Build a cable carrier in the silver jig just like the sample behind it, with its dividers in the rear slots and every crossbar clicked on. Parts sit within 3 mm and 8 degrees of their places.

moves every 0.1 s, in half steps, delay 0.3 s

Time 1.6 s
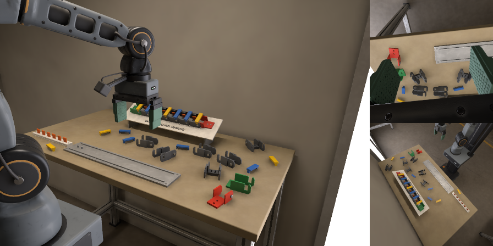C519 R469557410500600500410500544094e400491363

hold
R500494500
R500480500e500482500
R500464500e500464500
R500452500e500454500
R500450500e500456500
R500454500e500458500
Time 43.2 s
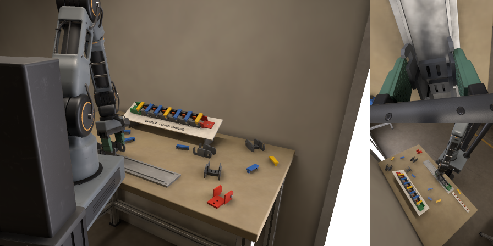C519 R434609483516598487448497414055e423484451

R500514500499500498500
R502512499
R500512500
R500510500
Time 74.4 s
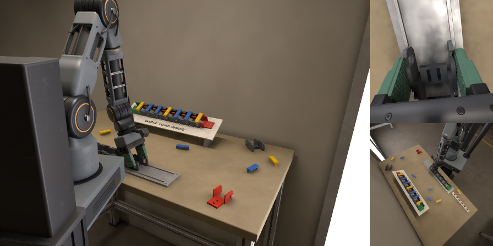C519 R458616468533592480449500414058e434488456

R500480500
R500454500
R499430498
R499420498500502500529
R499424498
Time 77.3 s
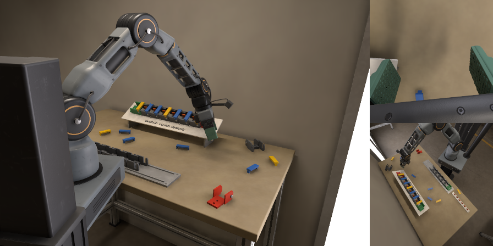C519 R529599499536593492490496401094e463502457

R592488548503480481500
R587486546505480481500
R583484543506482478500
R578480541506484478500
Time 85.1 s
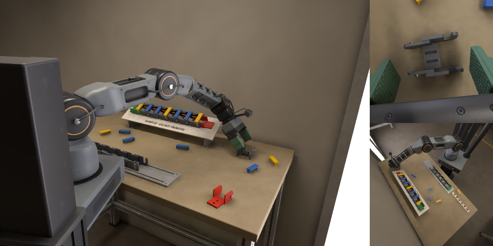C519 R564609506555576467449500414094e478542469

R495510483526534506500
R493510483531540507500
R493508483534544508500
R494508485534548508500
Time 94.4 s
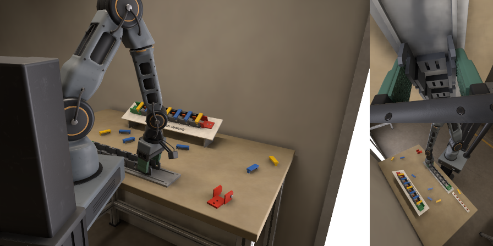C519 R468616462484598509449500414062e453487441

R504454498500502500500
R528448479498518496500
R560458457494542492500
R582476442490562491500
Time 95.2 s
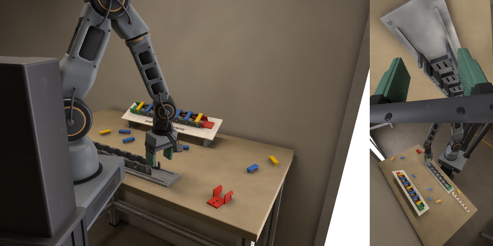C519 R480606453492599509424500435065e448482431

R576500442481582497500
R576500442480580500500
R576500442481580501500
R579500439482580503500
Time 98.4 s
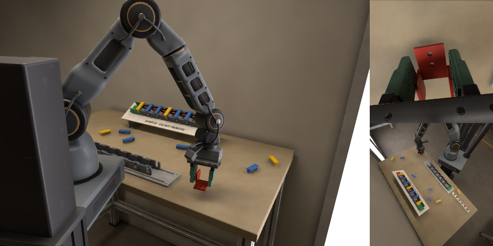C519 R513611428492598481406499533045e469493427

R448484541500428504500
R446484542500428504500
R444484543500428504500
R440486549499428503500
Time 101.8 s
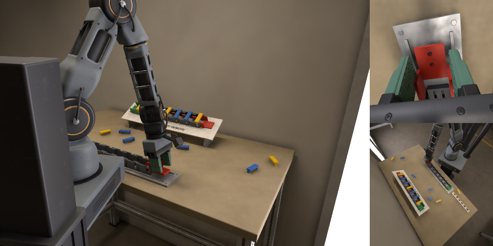C519 R481614454517598490449500414045e449485440

R500510500
R501510502
R500506500
R500502500
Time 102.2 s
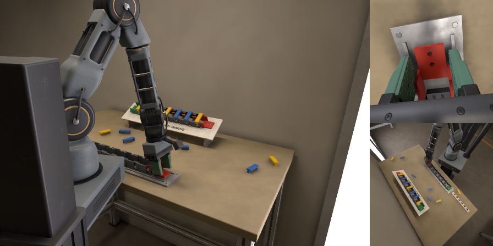C519 R481616454518598490449500414045e451486442

hold
hold
R500500500500500500510
hold
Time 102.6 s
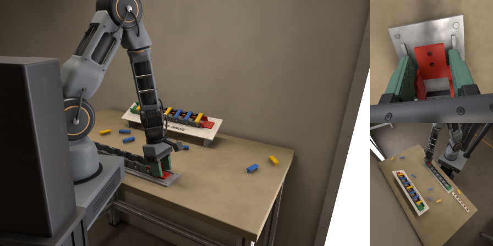C519 R481617454518598490449500414045e452487443

hold
hold
hold
hold
R500492500
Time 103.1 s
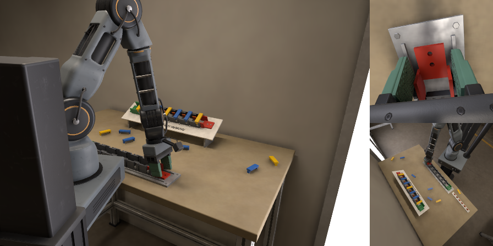C519 R481617454517598490449500414050e452487443

R502466499
R493444509500500500468
R472440536501500502500
R448456567
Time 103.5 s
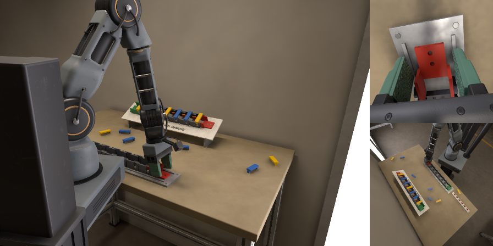C519 R481616454518598490449500414055e452487443

R429478595502500504500
R416494605502500506500
R408500606502500506500
R402502602504500505500
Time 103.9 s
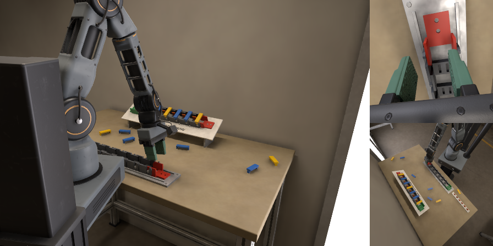C519 R476606461517598490449501414044e441481438

R396502600504500505500
R392502595503500507500
R390502589503500507500
R386502585505500507500
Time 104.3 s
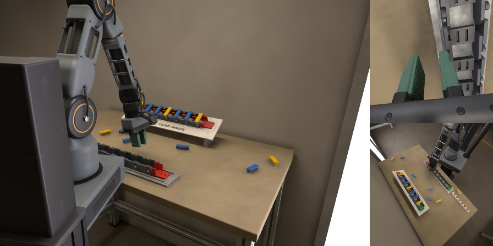C519 R455605485515599492449501414023e433483446

R382502580505500507500
R378502577503500507500
R376502571503500507500
R374502566
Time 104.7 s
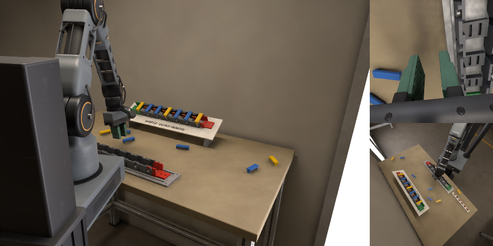C519 R435605502511599494449501414023e424486455

R371502558504500505500
R367502556505500507500
R365502550503502507500
R364502544502500506500
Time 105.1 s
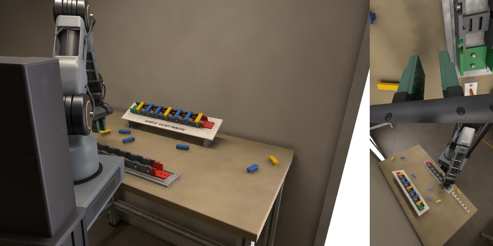C519 R406605518507600496450500414023e414492463

R361502536502500506500
R363504531504500505500
R369506524
R380512518502500504500
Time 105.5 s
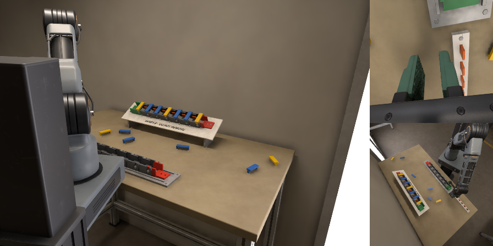C519 R378605528504600498450500414023e401499468

R402524510
R433532506
R467534503503502501500
R490528502
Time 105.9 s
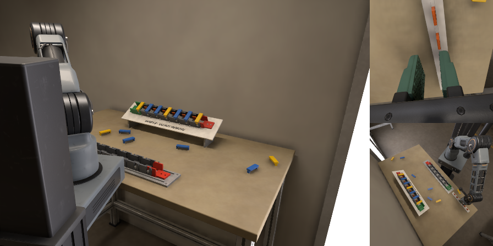C519 R354606532501600499450500414023e389509471

R501518502501500502500
R501506502
hold
hold
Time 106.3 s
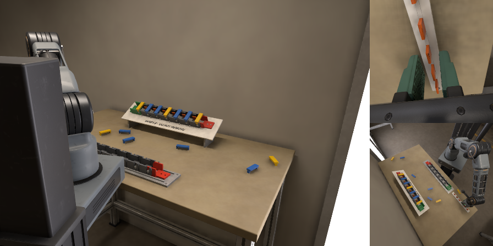C519 R345612533501600500449500414023e383516473

hold
R504512500
R507522501502500499477
R507520501
hold
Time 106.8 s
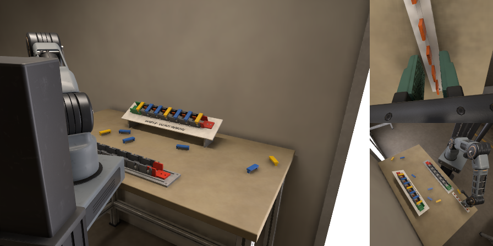C519 R345613533500600500449500414023e383516473

hold
hold
hold
R500494500
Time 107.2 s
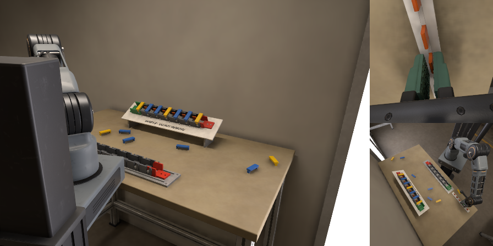C519 R346616533500600501449501414006e383517474

R500472500
R502448499
R518430490
R536428478503500501500
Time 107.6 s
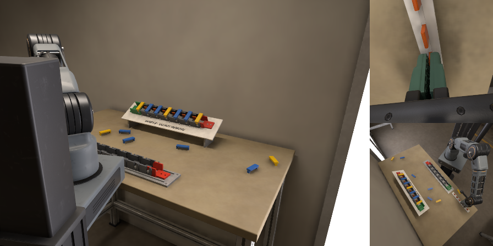C519 R346616533500600501449501414003e383517474

R569446463505500502500
R593470448506500504500
R606488443507500506500
R609496439509500505500
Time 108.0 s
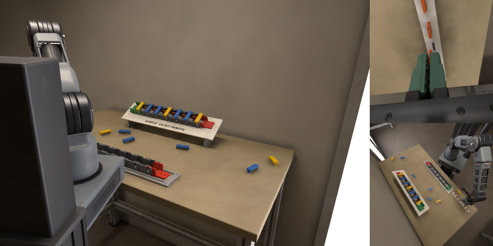C519 R351601530499600503449502414003e387507469

R609500439509500505500
R609502439509498505500
R610502441509498505500
R608504442508500503500
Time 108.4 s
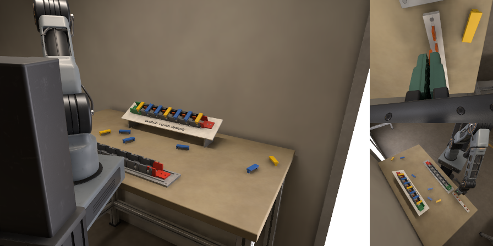C519 R373599518495600509449505414003e400492459

R599514446506500504500
R584526452503500503500
R559540469503500501500
R534548483
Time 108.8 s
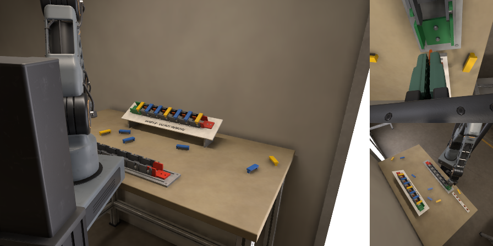C519 R396599506491599515450509414003e412483449

R513542495502500499500
R504530498
R500514500
R500504500
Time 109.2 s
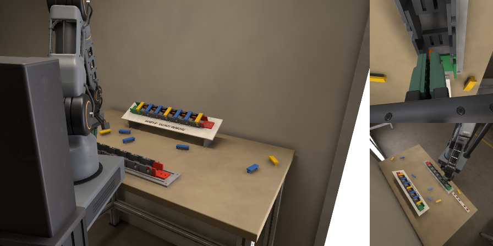C519 R406606500490598516450509414003e416483450

R500500500
hold
hold
R500502500
R502506499
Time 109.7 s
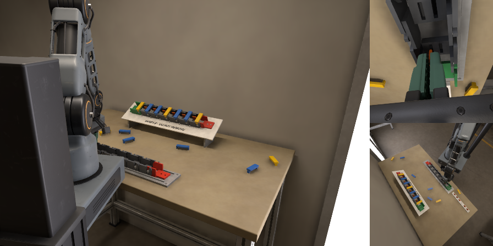C519 R407610499490598517450510414003e416485453

R502508499498500501500
R502508499
R502506499
R505504496
R505504496499500498500
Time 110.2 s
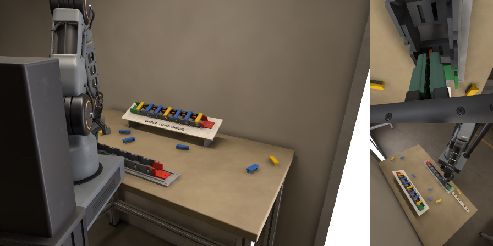C519 R407611499490598516450509414003e416486454

R502504499498500496500
R498504501494500492500
R496504502490502487500
R495506504489502483500
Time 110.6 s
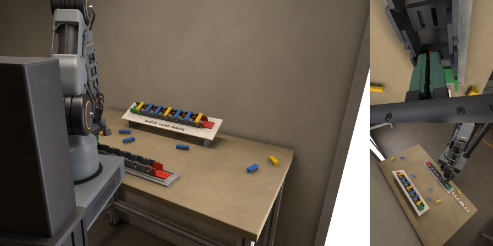C519 R408612499491598516450509414003e416486455

R496506506489502485500
R498506505492502486500
hold
R498502501499500498500
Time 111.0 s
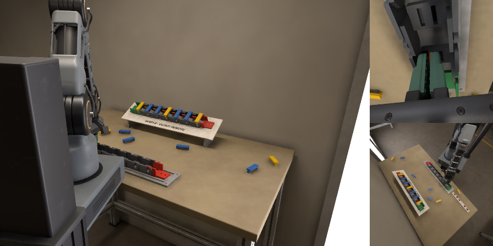C519 R407614499500600509450508414003e414488457

hold
hold
R500500500500500500500
hold
hold
